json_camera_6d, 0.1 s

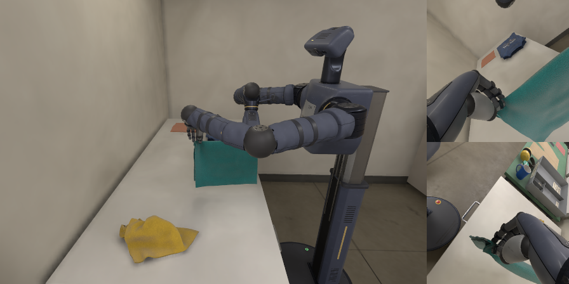R 180 -5 1071, 1 79 61, -3 61 -79, 1, tips 12 38 124, 20 54 125, 1 54 126, -13 48 122, -28 49 110. L -63 -6 1079, 1 80 60, -4 60 -80, 0, tips 18 -44 122, 21 -58 127, 4 -54 125, -12 -48 122, -28 -50 109. Base. Camera 1487, 0 -93 -38
{"right": {"position": [0.180, -0.005, 1.071], "rotation": [0.999, 0.011, -0.033, -0.032, 0.607, -0.794], "gripper": 0.001, "thumb": [0.012, 0.038, 0.124], "index": [0.020, 0.054, 0.125], "middle": [0.001, 0.054, 0.126], "ring": [-0.013, 0.048, 0.122], "little": [-0.028, 0.049, 0.110]}, "left": {"position": [-0.063, -0.006, 1.079], "rotation": [0.999, 0.018, -0.040, -0.043, 0.598, -0.800], "gripper": 0.000, "thumb": [0.018, -0.044, 0.122], "index": [0.021, -0.058, 0.127], "middle": [0.004, -0.054, 0.125], "ring": [-0.012, -0.048, 0.122], "little": [-0.028, -0.050, 0.109]}, "base": [0.000, 0.000, 0.000]}

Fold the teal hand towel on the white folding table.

{"right": {"position": [0.180, -0.005, 1.071], "rotation": [0.999, 0.011, -0.033, -0.033, 0.608, -0.794], "gripper": 0.000, "thumb": [0.022, 0.081, 0.098], "index": [0.019, 0.031, 0.113], "middle": [0.005, 0.039, 0.118], "ring": [-0.012, 0.048, 0.122], "little": [-0.027, 0.049, 0.110]}, "left": {"position": [-0.063, -0.006, 1.079], "rotation": [0.999, 0.018, -0.040, -0.043, 0.598, -0.800], "gripper": 0.000, "thumb": [0.021, -0.080, 0.099], "index": [0.019, -0.029, 0.112], "middle": [0.005, -0.041, 0.119], "ring": [-0.012, -0.048, 0.122], "little": [-0.028, -0.051, 0.109]}, "base": [0.000, 0.000, 0.000]}
